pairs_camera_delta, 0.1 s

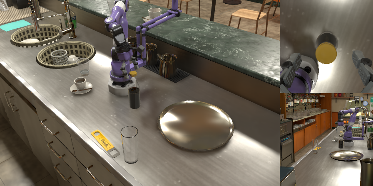R -35 -86 1248, 30 85 43, -45 52 -72, 82. Camera 820, -3 -82 -57

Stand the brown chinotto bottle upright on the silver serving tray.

position x=+4 y=+12 z=+7 rotation rx=-0.2 ry=+0.0 rz=+0.1
